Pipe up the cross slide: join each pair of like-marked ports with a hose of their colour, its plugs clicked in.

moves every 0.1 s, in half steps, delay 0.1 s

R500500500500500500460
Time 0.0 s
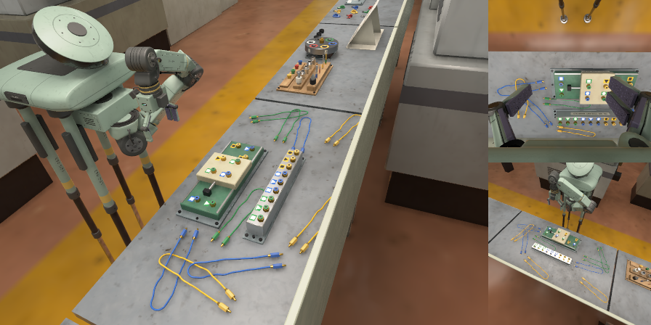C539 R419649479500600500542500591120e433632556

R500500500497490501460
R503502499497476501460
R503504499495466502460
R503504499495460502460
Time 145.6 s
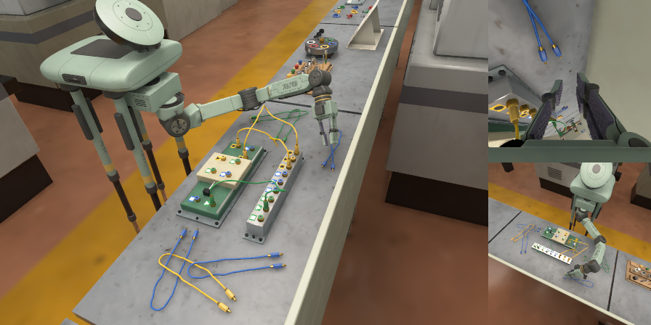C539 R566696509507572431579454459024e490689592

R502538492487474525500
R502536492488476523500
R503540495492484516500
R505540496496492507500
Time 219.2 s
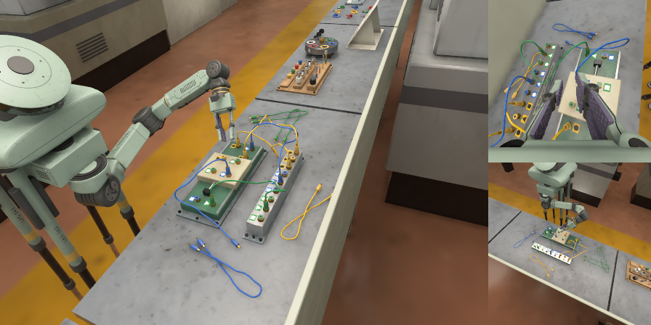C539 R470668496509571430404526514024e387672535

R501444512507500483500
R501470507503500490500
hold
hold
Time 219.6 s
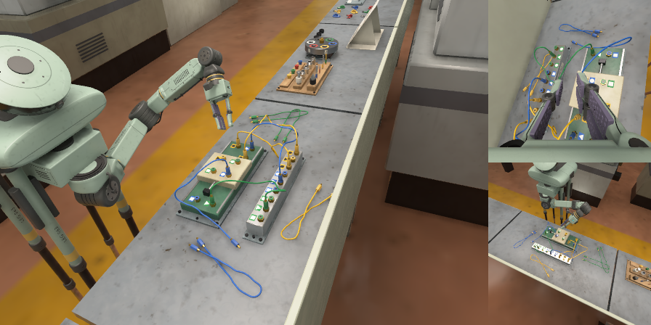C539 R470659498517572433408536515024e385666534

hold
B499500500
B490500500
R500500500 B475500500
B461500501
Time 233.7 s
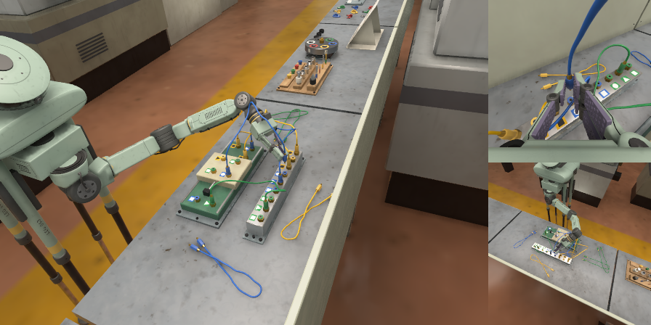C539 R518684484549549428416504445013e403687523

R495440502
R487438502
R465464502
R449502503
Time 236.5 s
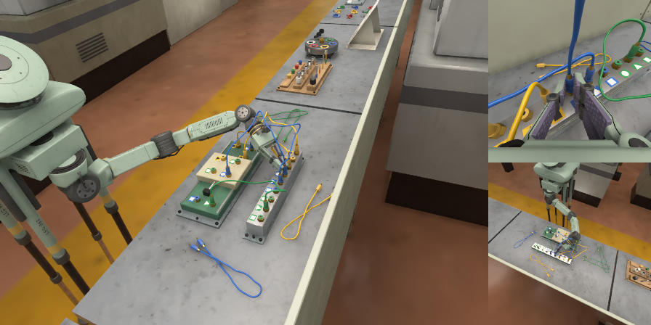C539 R518699484551549429417505444013e401696524

R505542496507502508500
hold
hold
R502520496504500505500
R501508498502500501500
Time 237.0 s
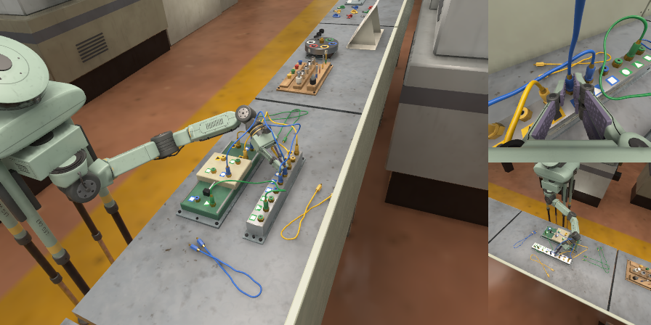C539 R518700484550550429417505445013e401696524

R501502498
R501498498502500501511
hold
hold
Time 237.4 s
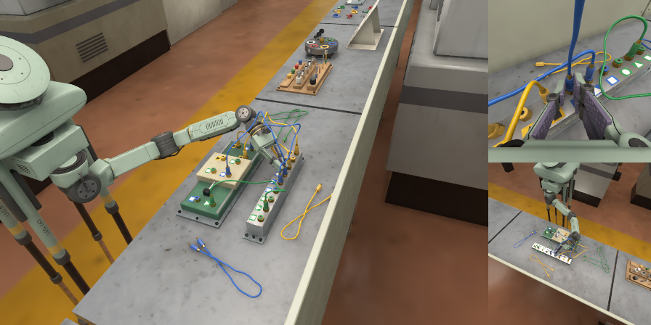C539 R518700484550550429417505445013e401696525

hold
R499500502
R497498505500502500500
R493494510499502502500
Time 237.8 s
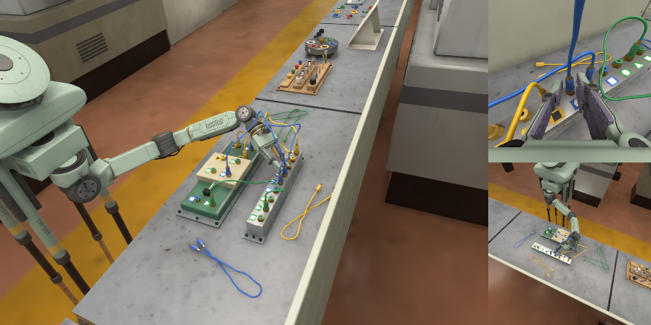C539 R518700484550551430417505445024e401695525

R490488515495500506500
R486484522492498511500
R483480525488494519500
R482480527484490526500
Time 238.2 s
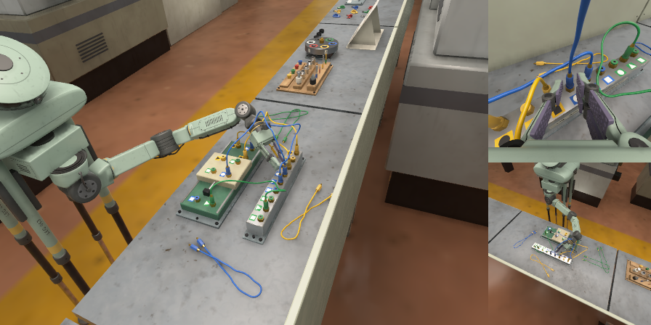C539 R515697488547550428417497444024e400693525

R488486519483490527500
R495496509483490529500
R500500500483490529500
R502500501484490530500
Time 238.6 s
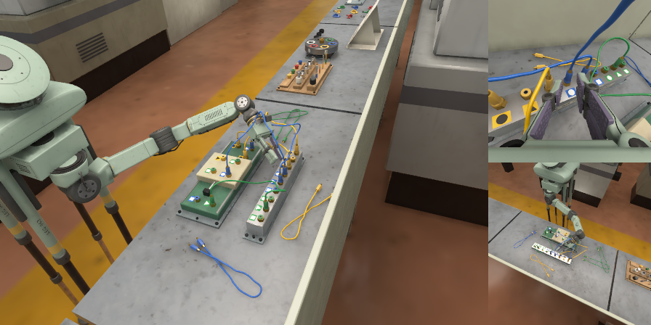C539 R513695491543550425423477440024e401690525

R499500502485490528500
R499500502485490528500
R501500503486490531500
R501498503488492528500
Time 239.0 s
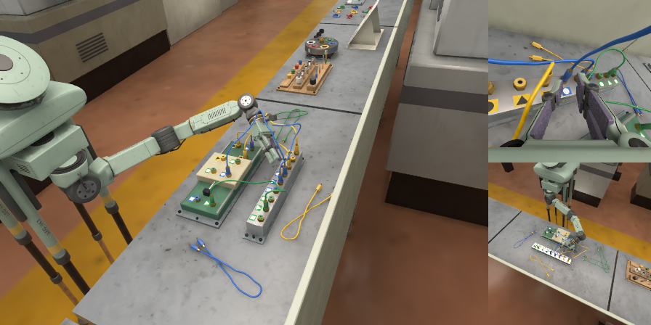C539 R513695492538550422435454439024e404687522

R500500500492496516500
hold
hold
hold
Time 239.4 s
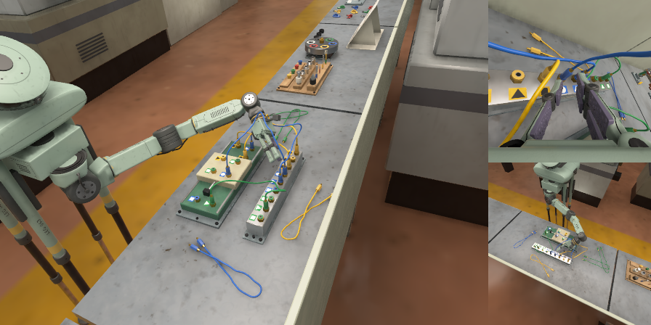C539 R513694492534550420444442440024e407685519

hold
hold
hold
R479488532500498500500
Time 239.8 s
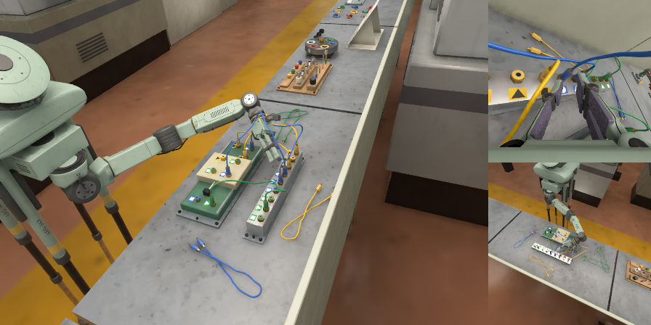C539 R513694492534550420444442440024e407685519

R459474562500496500500
R446462582500494500500
R441458582500494500500
R439456579499496502500
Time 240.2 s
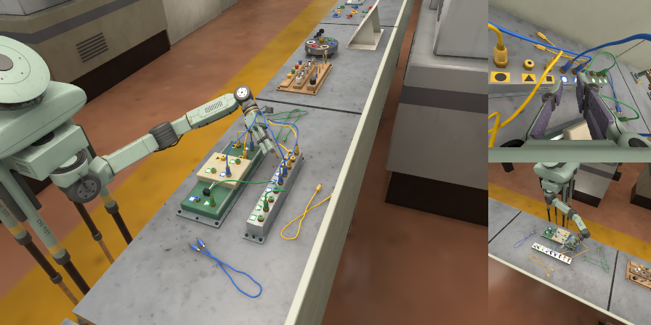C539 R505689505537550422446443438024e398683528

R437452578499494502500
R438446571500494500500
R438440567500494500500
R441432557500494500500
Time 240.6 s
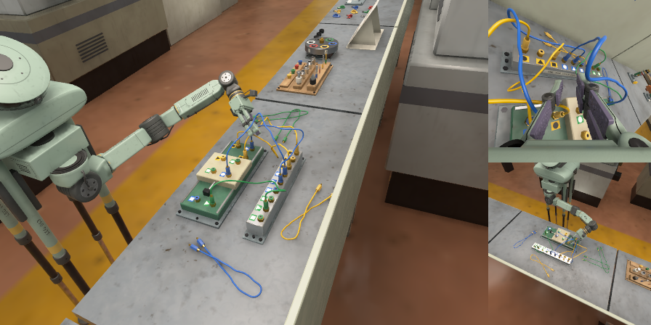C539 R493679519540550423449442436024e390680534

R443428549500494500500
R454430532502494501500
R466436518500494500500
R481462506
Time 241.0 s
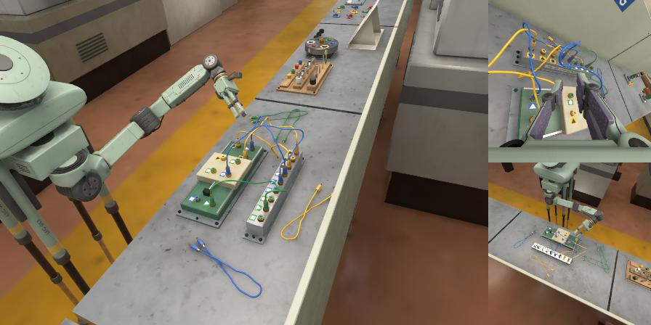C539 R480663530544551426453443433024e381671538

R495488502
R502500501
hold
hold
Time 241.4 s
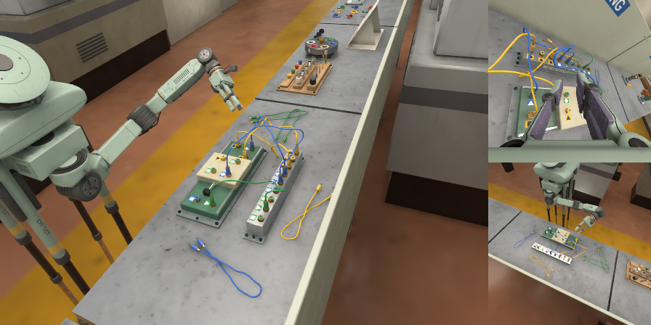C539 R479659531545550426453442433024e381670538

hold
hold
R491482495502500501500
R480462483505500503500
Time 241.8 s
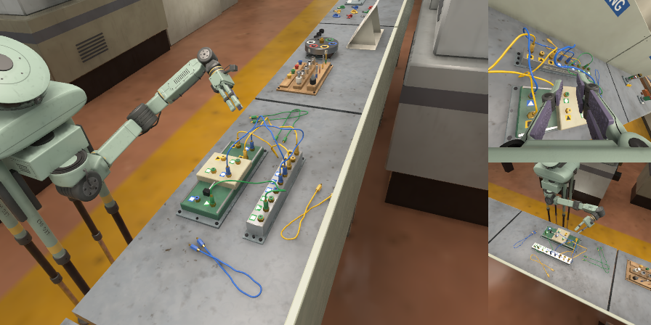C539 R479659531545550426453442433024e381670538

R471460451512504506500
R467474420519506512500
R468488402524506515500
R465492394526508516500e480462499
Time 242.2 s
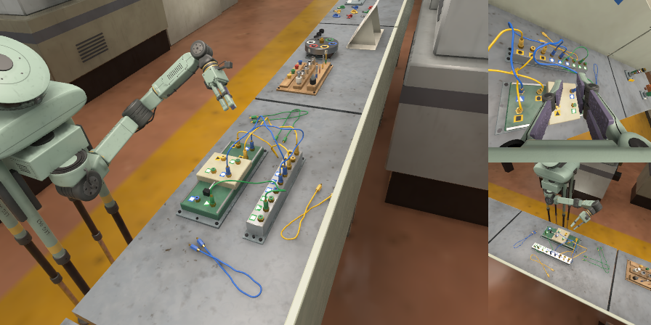C539 R472652518539561431455447428024e377666539

R467494395526508516500
R469496394523508516494
R469498391523510516500
R469502391523510516500
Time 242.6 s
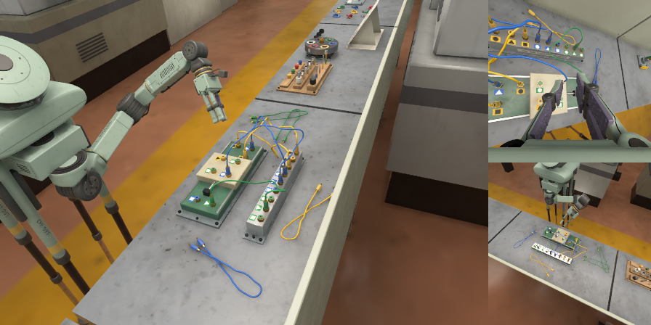C539 R465651495528576442456456421021e374657538

R469510394523510516500
R469520396525510517500
R470532401522510518500e539476468
R472542402522510518500e551492468
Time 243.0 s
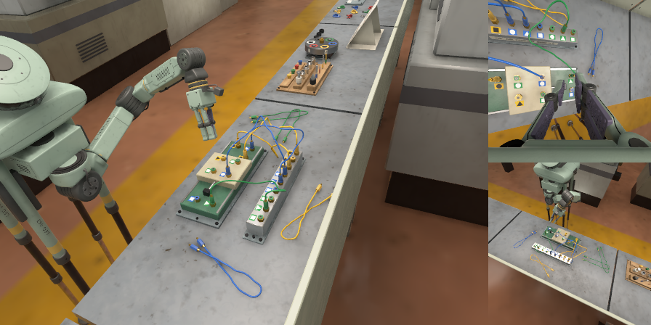C539 R459654473514588456456466417018e379648532

R473550400522510518500e554490461
R474550403522510518500
R473544400522512518500
R473542400522512518500
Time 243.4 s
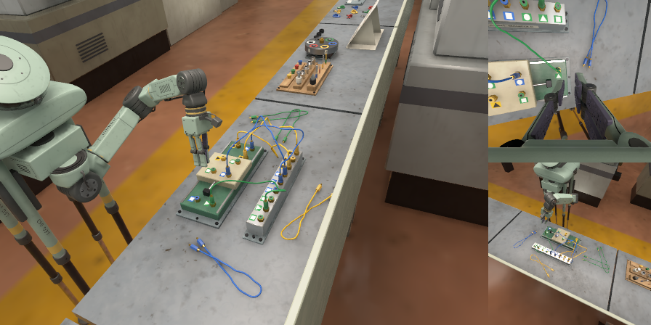C539 R452666449497596473453474416018e392643520

R475550406521510520500
R476562411519510519500
R480574422519510519500
R482582430519510519500
